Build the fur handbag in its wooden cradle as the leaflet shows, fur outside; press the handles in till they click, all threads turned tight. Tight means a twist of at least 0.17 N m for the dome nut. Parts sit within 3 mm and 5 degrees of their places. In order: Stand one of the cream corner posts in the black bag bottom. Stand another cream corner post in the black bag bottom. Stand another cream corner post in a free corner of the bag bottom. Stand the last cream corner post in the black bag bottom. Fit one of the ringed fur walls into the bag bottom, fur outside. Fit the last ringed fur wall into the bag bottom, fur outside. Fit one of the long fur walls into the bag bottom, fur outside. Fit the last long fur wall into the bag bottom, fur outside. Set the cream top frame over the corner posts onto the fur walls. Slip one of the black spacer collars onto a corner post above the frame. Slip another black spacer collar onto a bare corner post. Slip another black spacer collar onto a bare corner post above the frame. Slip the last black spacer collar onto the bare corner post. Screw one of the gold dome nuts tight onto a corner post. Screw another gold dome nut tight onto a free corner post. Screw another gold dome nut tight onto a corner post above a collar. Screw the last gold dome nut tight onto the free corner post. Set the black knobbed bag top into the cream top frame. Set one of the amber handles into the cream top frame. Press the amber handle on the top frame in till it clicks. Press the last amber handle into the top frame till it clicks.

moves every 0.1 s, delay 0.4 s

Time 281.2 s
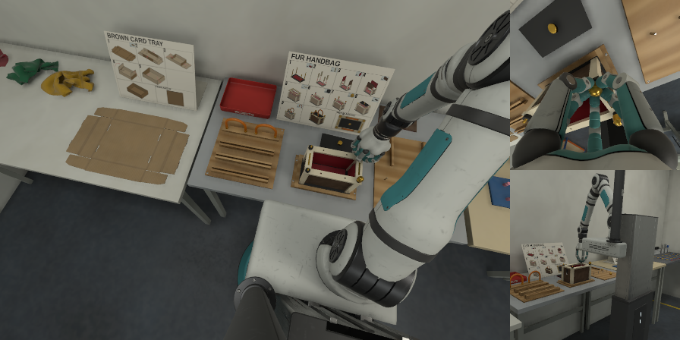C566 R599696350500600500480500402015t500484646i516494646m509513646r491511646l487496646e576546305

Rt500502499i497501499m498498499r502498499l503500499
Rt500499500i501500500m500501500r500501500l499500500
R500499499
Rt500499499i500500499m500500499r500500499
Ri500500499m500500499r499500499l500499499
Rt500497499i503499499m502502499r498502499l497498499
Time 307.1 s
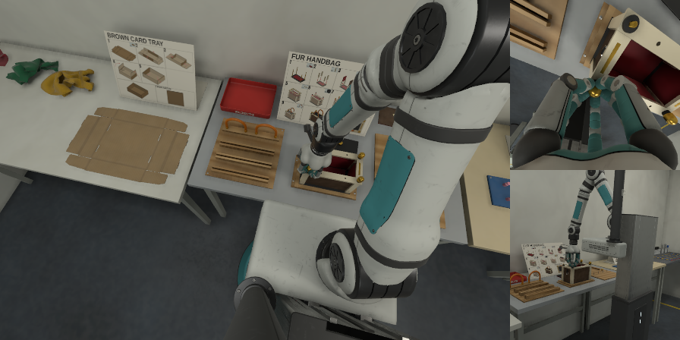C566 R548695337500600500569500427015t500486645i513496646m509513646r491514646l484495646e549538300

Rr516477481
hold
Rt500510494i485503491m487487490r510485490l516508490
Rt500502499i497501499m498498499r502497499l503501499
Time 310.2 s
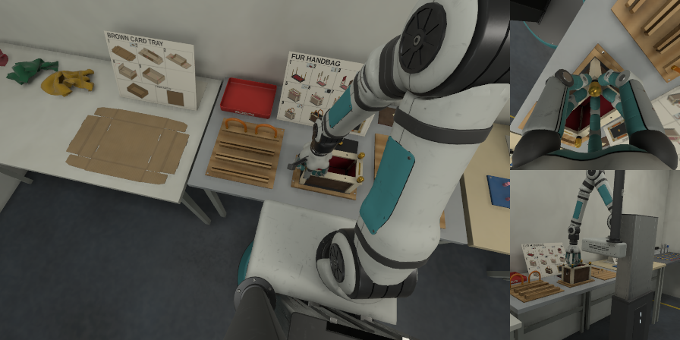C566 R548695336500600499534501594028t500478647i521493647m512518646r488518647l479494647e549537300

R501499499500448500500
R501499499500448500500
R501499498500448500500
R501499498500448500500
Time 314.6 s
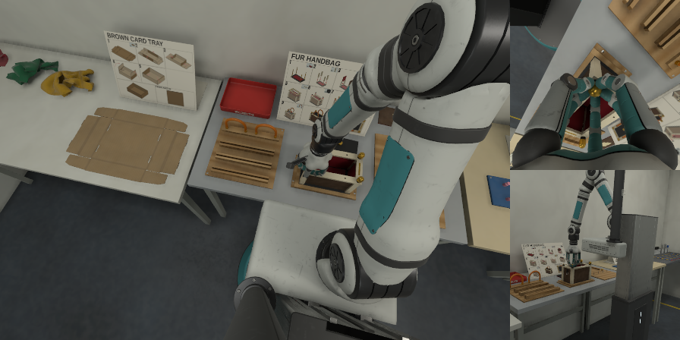C566 R548696336500600499557500582015t500485647i514496646m509513646r492513647l485495646e548538300

R500499498500552500500
R500499499500552500500i475507482r512476482l524508483
R500499499500552500500
R500499499500552500500
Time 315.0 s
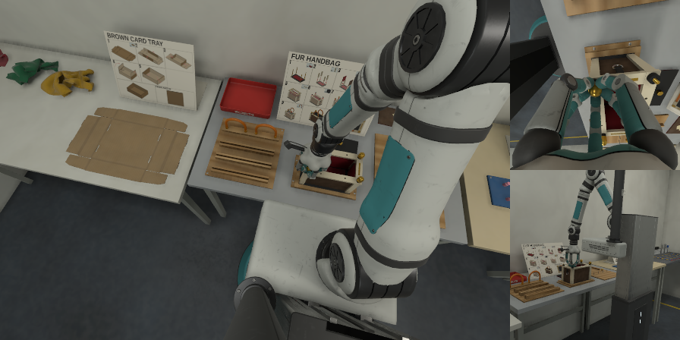C566 R548696336500600500598500517015t500485647i515495646m509513646r492513646l486496646e549538300

R500499499500552500500
R500499499500552500500
R500499498501537500500
R501499498501515500500
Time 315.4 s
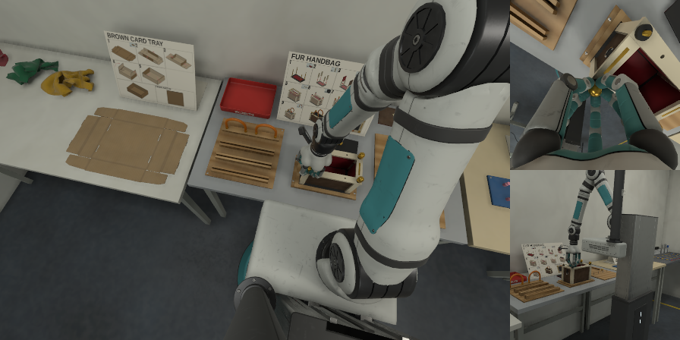C566 R548696336499600500582500443015t500484647i515495646m509513646r492512646l486495646e549538300

R501499499500503500500
hold
Rt500518489i477506484m487479484r512479484l521509485
Rt500508496i489503494m494490494r505490494l510504494
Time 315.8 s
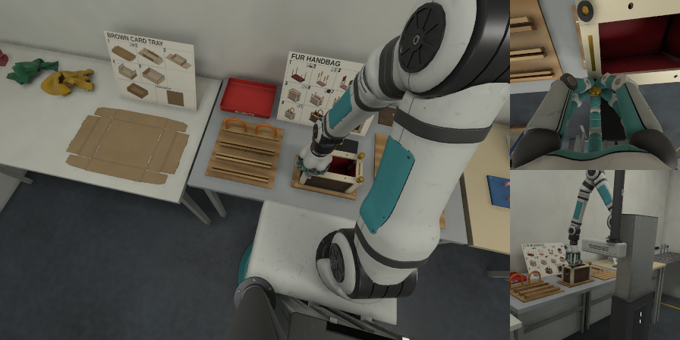C566 R548696336500600501525501403015t500484647i515495646m509513646r492512646l486495646e549538300

Rt500499500i500500501m499500500r500499500l501500500
Ri501500500m500501500r499500500l499500500
Rr500500499
Rt500500499i500500499m500500499r500500499l500500499
Rt500499499i501499499m501501499r499501499l499500499
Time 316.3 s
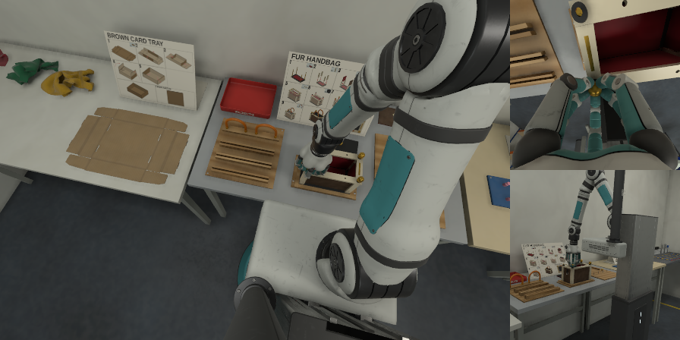C566 R548696336500600500523500403016t500484647i515495646m510513647r492513646l485495646e549538300

Rt500495499i504498499m503504499r497504499l496499499
Rt500495500i505498500r496505500l495498500
Rt500497500m502503500r497503500l496499500
R500499498500499500500i501500501m501501501r498501501l498500501
R500499498500484500500
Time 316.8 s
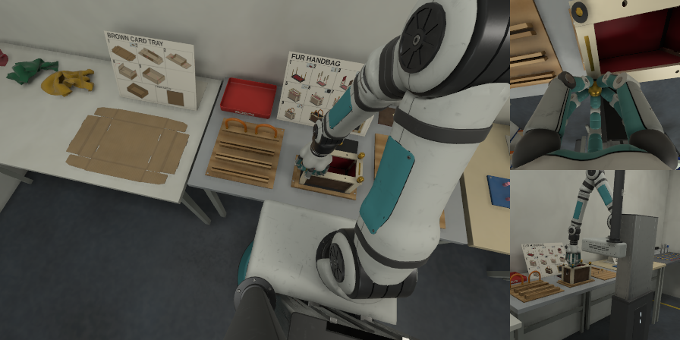C566 R548696336500600500523500403020t500481647i517494646m511515646r490515646l483494646e549538300

R501499499500463500500
R501498499499452500500
R500498499500449500500
R500499499500448500500
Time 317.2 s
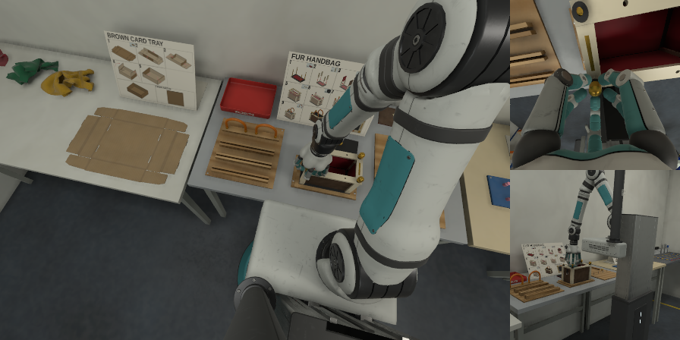C566 R548696336500600500526500404029t500477646i521493647m513518646r487518646l479493646e549538300

R501499498500448500500
R501499499500448500500
R501499499500448500500
R500500499500448500500
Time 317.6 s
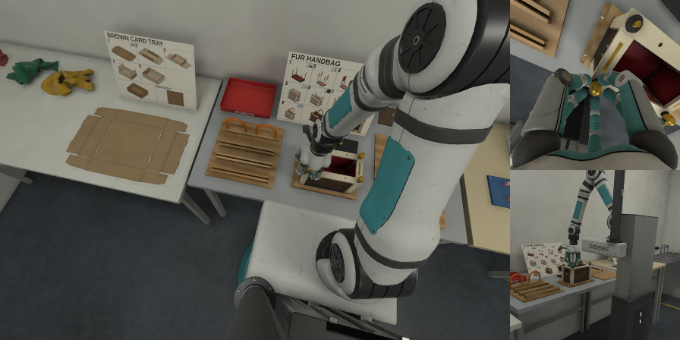C566 R548695336500600500583500445029t500477646i521493647m513518647r487518647l479493647e549537300

R500500499500448500500
R501499499500448501500
R501499499500448501500
R501499498500448500500
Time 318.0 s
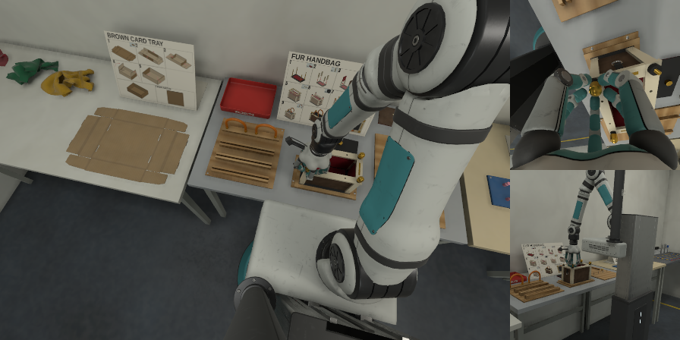C566 R548695336501600500598499521029t500477646i521493647m513518647r487518647l479493647e549537300

R501499498500448500500
R501499499500448500500
R501499499500449500500
R500499499500449500500
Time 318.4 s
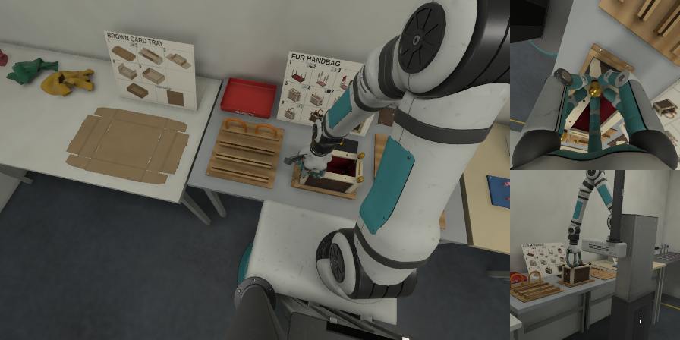C566 R548695336500600500554500584029t500477646i521493647m513518647r487518647l479493647e549538300

R500499499500448500500
R501500499500448500500
R501500499500448500500
R501499499500448500500
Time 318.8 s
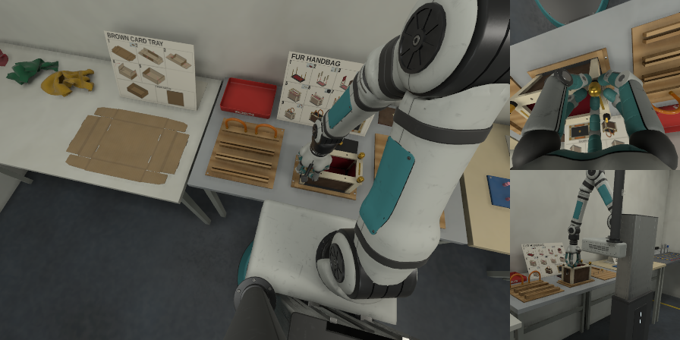C566 R548695336500600500479500598029t500477646i521493647m513518647r487518647l479493647e549537300

R501499499500448500500
R501499499500448500500
R501499498500448501500
R501499498500448501500
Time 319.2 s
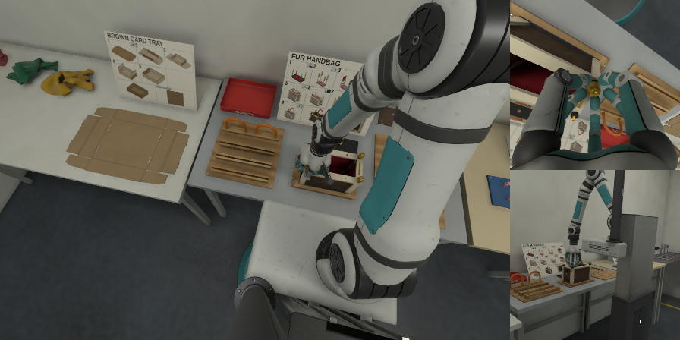C566 R548696336500600500416500554029t500477646i521493647m513518647r487518647l479493647e549538300

R501499499500448500500
R500499499501448500500
R500499499501458500500
R501499499500479500500
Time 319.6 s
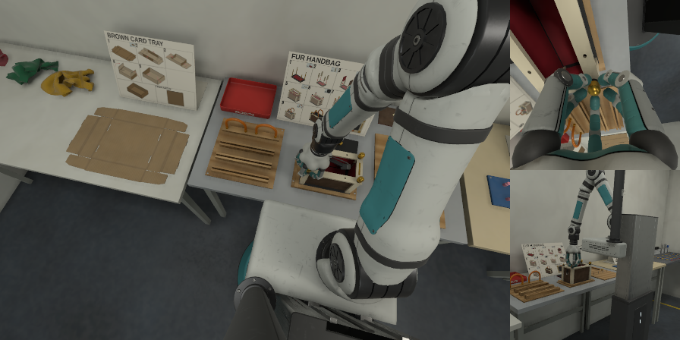C566 R548695336499600500402499478029t500477646i521493647m513518647r487518647l479493647e549538300

hold
R501500498500500500500
Rt500503500i497501500m498497500r502497500l503501500
Rt500505500i495502500m497496500r503496500l505501500
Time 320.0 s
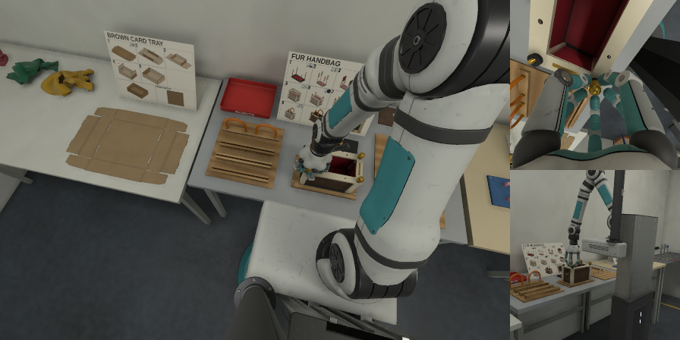C566 R548695336500600500437500423029t500477646i521493647m513518647r487518647l479493647e549537300

Ri495502500m497495500r503496500l505501500
Ri495502500m496495500r503496500l506501500
R501499499t500499500i499500500m496495500r503496500l505502500
Ri499500499m496495499r503496499l501500499
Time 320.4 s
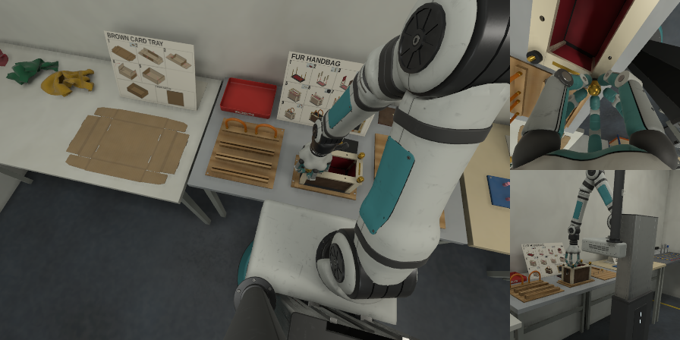C566 R548695336500600500438500422026t500479646i520494647m513517647r488517647l480494647e549538300

Rt500504498i494502497m497496497r503496497l505502497
Rt500512495i483505491m491487491r509488492l515505491
Rt500518490i475508484m485480483r514481485l524508484
Rt500519489i472509481m484477481r516478482l528509481
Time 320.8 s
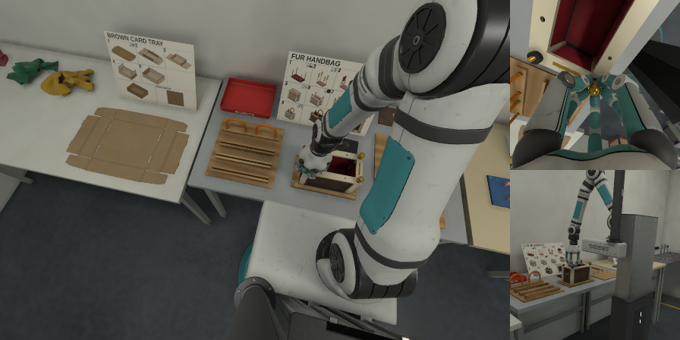C566 R548695336500600500438500422019t500480647i517495648m510513648r490513647l484495648e549538300

R500499499500510500500i473509481m484477481l527509481
R500499499500530500500
R501498499500546500500r514479482
R501498499501551500500
R501499498501552500500
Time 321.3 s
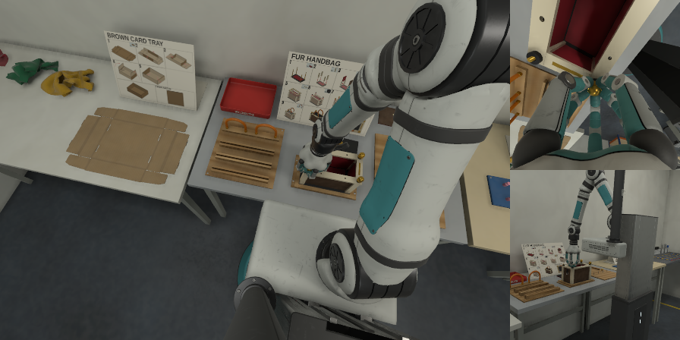C566 R548696336500600500438500422014t500483646i515495647m508512647r492512646l485495647e549538300

R501499498500552500500
R501499498500552500500
R501499498500552500500
R501499498500552500500
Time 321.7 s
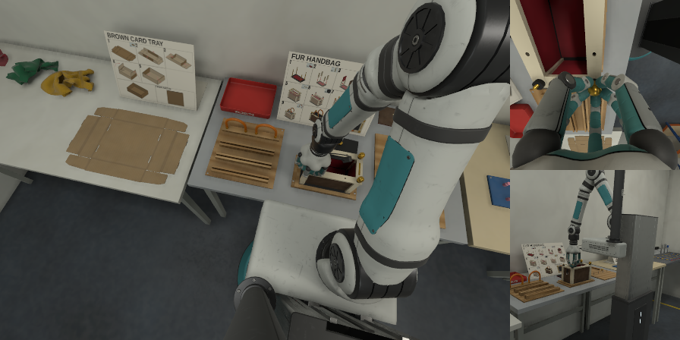C566 R548696336500600500405500470014t500483646i515495647m508512647r493512646l485495646e549538300

R501499498500552501500
R501499497500552501500i474510481m485478481r513478482
R500499497500552500500
R500499497500552500500
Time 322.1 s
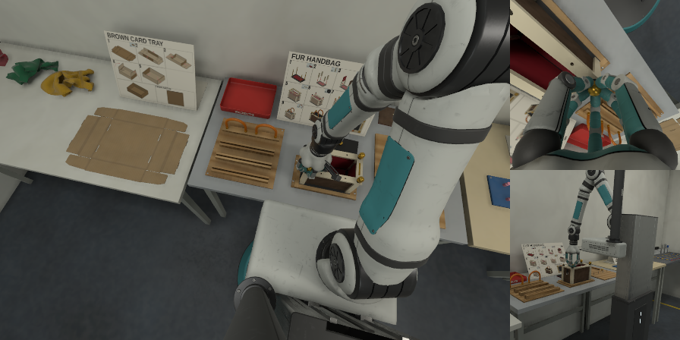C566 R548696336500600500412500547014t500483646i515495647m508512647r492512646l485495647e549538300

R500499497500552500500
R500499498500552500500
R500499498500552500500
R500499497500552501500
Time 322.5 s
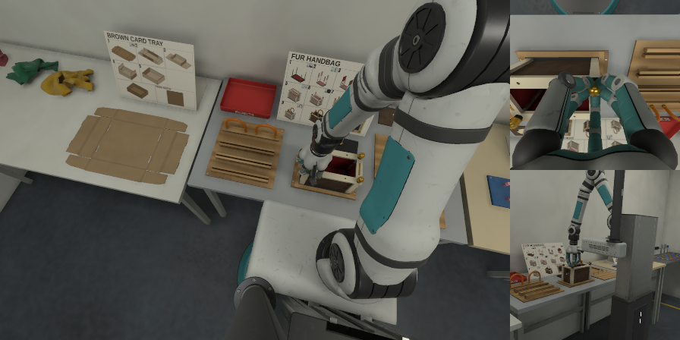C566 R548696336500600500471500596014t500483646i515495646m508512647r492512646l485495647e548538300

R500499497500552501500i474510481m486478482l526509481
R500499498500551500500
R499499498500551500500
R499499498500552500500
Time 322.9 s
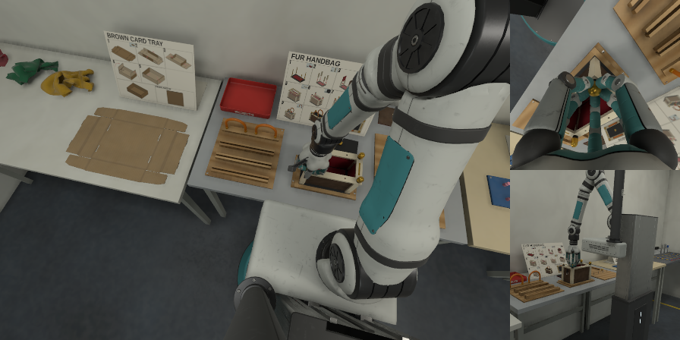C566 R548696336501600500547499588014t500483646i515496646m507512647r492512646l485495647e548538300

R500499498500552500500
R500499498500552500500
R499499498500552501500
R500499498500552501500
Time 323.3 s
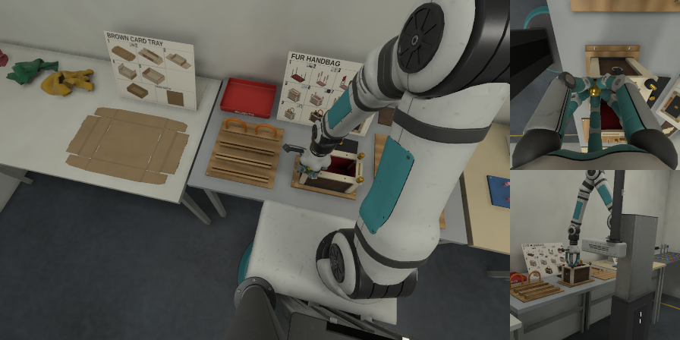C566 R548696336501600500596499529015t500483646i515496646m508513647r492512646l485496646e548538300

R500499499500552500500m487477482r513477482l525510482
R500499499500552500500m487476481
R500499499500547500500
R500499499500528500500
